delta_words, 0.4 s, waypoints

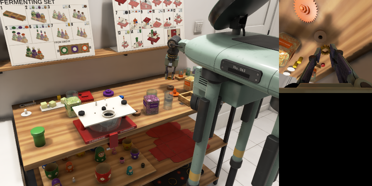R 218 546 1388, -1 98 22, -97 -6 25, 26. Base. Camera 632, 1 44 90, 100 -3 0

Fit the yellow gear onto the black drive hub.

R left 91 up 25 near 120 tipnear 1 ccw 12 close 26 B500500500
